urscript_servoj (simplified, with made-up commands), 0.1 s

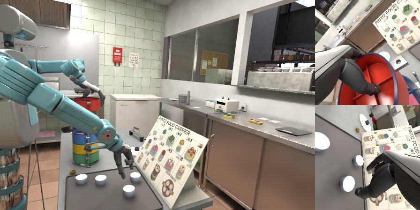R joints 86 71 -117 88 103 -15 -47, 499 -432 885, 22 -22 -95, 69 73 -1, 38, tips 15 10 124, 15 84 125, 6 43 74. L joints 102 1 -93 107 59 -100 110, 416 -61 1094, 5 1 -100, -99 -11 -5, 65, tips 14 -6 124, 21 -85 125, 4 -87 125. Torso joints 369. Base. Camera 273 -1104 1279, 45 88 -16, 89 -45 6
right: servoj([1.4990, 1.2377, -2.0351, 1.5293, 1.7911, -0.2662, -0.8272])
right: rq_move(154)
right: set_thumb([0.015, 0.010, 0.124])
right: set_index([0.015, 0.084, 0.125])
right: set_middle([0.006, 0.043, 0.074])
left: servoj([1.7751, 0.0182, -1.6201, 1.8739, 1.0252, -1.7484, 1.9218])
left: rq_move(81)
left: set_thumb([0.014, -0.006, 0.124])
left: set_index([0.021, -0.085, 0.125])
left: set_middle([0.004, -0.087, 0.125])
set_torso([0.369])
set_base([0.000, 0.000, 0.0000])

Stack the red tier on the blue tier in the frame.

right: servoj([1.3130, 1.1894, -1.9147, 1.4094, 1.9759, -0.2097, -1.0468])
right: set_thumb([0.015, 0.011, 0.124])
right: set_middle([0.006, 0.043, 0.075])
left: servoj([1.7721, -0.0162, -1.6230, 1.8505, 1.0261, -1.7495, 1.9339])
left: rq_move(120)
left: set_thumb([0.016, -0.034, 0.121])
left: set_index([0.020, -0.066, 0.123])
left: set_middle([0.004, -0.077, 0.123])
set_torso([0.370])
set_base([0.000, 0.000, 0.0001])
